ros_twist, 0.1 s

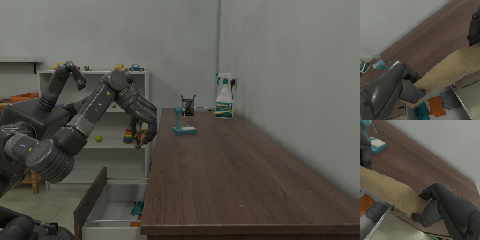R 614 -240 856, -6 15 -99, 100 5 -5, 24, tips 16 19 125, 21 60 126, 4 56 126, -13 52 122, -28 53 109. L 607 -55 855, -3 -9 -100, -100 -6 4, 6, tips 15 -31 124, 22 -56 127, 4 -49 125, -13 -47 122, -28 -49 109. Base. Camera 706 -1235 1108, 3 98 -18, 100 -3 1

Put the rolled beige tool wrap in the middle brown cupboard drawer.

right_twist: {linear: {x: -0.065, y: 0.063, z: -0.023}, angular: {x: 0.08, y: 0.09, z: 0.03}}
right_gripper: {position: 0.009}
right_thumb: {thumb_x: 0.000, thumb_y: 0.000, thumb_z: 0.000}
right_index: {index_x: 0.000, index_y: 0.000, index_z: 0.000}
right_middle: {middle_x: 0.000, middle_y: 0.000, middle_z: 0.000}
right_ring: {ring_x: 0.000, ring_y: 0.000, ring_z: 0.000}
right_little: {little_x: 0.000, little_y: 0.000, little_z: 0.000}
left_twist: {linear: {x: -0.068, y: 0.064, z: -0.030}, angular: {x: -0.04, y: 0.13, z: -0.06}}
left_gripper: {position: 0.000}
left_thumb: {thumb_x: 0.000, thumb_y: 0.000, thumb_z: 0.000}
left_index: {index_x: 0.000, index_y: 0.000, index_z: 0.000}
left_middle: {middle_x: 0.000, middle_y: 0.000, middle_z: 0.000}
left_ring: {ring_x: 0.000, ring_y: 0.000, ring_z: 0.000}
left_little: {little_x: 0.000, little_y: 0.000, little_z: 0.000}
cmd_vel: {linear: {x: 0.000, y: 0.000}, angular: {z: 0.00}}
